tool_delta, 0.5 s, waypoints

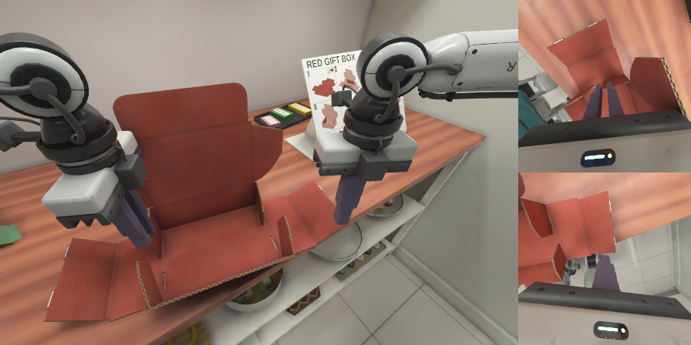R 156 320 256, 3 100 -4, 100 -3 4, 0. L -197 314 210, 0 100 3, -11 -3 99, 13. Base. Camera 394, 0 64 77, 100 0 0

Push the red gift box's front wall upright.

R411416507497492538500 L500496516505500502499 B500500500
